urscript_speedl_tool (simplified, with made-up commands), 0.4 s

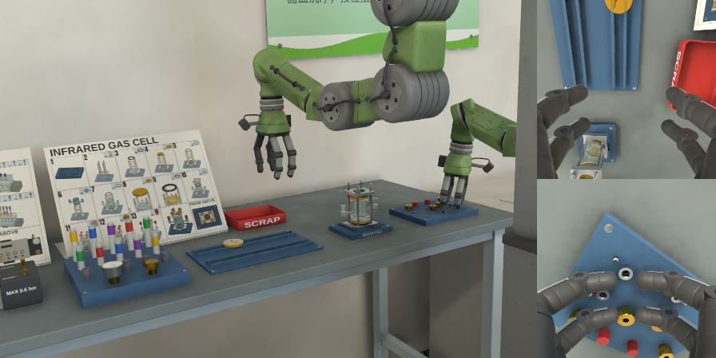R 488 441 1553, -12 99 6, -43 0 -90, 15, tips 19 -15 131, 18 16 131, -18 16 131, -18 -15 131. L 1 288 1420, 0 100 0, -45 0 89, 74, tips 19 45 146, 18 -45 147, -18 -45 146, -18 45 146. Base. Camera 467, -1 21 98, 100 5 0

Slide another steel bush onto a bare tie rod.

right: speedl(in_tool([0.003, 0.000, 0.012, 0.00, 0.00, 0.00]), a=5)
right: rq_move(248)
right: set_thumb([0.000, 0.009, 0.000])
right: set_index([0.000, -0.014, 0.000])
right: set_middle([0.000, -0.014, 0.000])
right: set_ring([0.000, 0.014, 0.000])
left: speedl(in_tool([0.000, 0.000, 0.000, 0.00, 0.00, 0.00]), a=5)
left: rq_move(105)
left: set_thumb([0.000, 0.000, 0.000])
left: set_index([0.000, 0.000, 0.000])
left: set_middle([0.000, 0.000, 0.000])
left: set_ring([0.000, 0.000, 0.000])
set_base([0.000, 0.000, 0.000])
